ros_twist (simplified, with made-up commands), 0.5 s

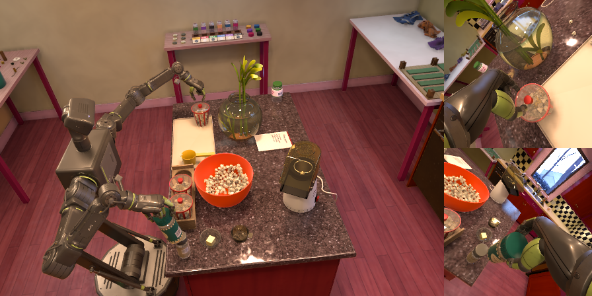R 408 -361 1250, 21 0 -98, 95 25 20, 56, tips 15 10 124, 24 82 126, 6 82 125, -10 43 56, -22 41 51. L 479 613 1105, 0 0 -100, -99 17 0, 21, tips 15 -22 124, 15 -72 125, 6 -44 74, -10 -40 66, -21 -40 59. Base. Camera 699 -1150 2267, -5 75 -66, 100 0 -7

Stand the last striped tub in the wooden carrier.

right_twist: {linear: {x: 0.000, y: 0.000, z: 0.000}, angular: {x: 0.00, y: 0.00, z: 0.00}}
right_gripper: {position: 0.041}
right_thumb: {thumb_x: 0.000, thumb_y: 0.000, thumb_z: 0.000}
right_index: {index_x: 0.000, index_y: 0.000, index_z: 0.000}
right_middle: {middle_x: 0.000, middle_y: 0.000, middle_z: 0.000}
right_ring: {ring_x: 0.000, ring_y: 0.000, ring_z: 0.000}
right_little: {little_x: 0.000, little_y: 0.000, little_z: 0.000}
left_twist: {linear: {x: 0.009, y: 0.005, z: -0.031}, angular: {x: 0.02, y: -0.01, z: 0.00}}
left_gripper: {position: 0.022}
left_thumb: {thumb_x: 0.000, thumb_y: 0.000, thumb_z: 0.000}
left_index: {index_x: 0.000, index_y: 0.000, index_z: 0.000}
left_middle: {middle_x: 0.000, middle_y: 0.000, middle_z: 0.000}
left_ring: {ring_x: 0.000, ring_y: 0.000, ring_z: 0.000}
left_little: {little_x: 0.000, little_y: 0.000, little_z: 0.000}
cmd_vel: {linear: {x: 0.000, y: 0.000}, angular: {z: 0.000}}
